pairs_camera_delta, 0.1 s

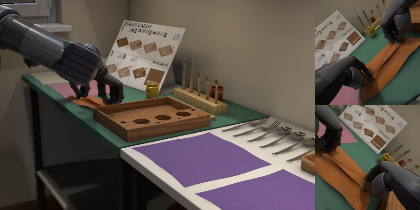R -177 0 1540, -2 96 30, 64 -22 74, 0, tips 19 49 118, 25 61 125, 6 54 123, -13 53 121. L -308 -35 1652, -1 96 28, -87 13 -48, 0, tips 17 -52 120, 25 -64 123, 6 -51 123, -13 -56 121. Base. Camera 1264, 2 -96 -29

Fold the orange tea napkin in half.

R: position x=+0 y=+1 z=+0 thumb thumb_x=-1 thumb_y=-1 thumb_z=+1 index index_x=-1 index_y=-11 index_z=-3 middle middle_x=+0 middle_y=-1 middle_z=+0 ring ring_x=+0 ring_y=+3 ring_z=+0 | L: position x=+0 y=+1 z=+0 thumb thumb_x=+2 thumb_y=+0 thumb_z=-2 index index_x=-1 index_y=+10 index_z=+0 middle middle_x=+0 middle_y=-2 middle_z=+0 ring ring_x=+0 ring_y=-1 ring_z=+0 | base forward=+0 left=+0 turn_left=+0.0
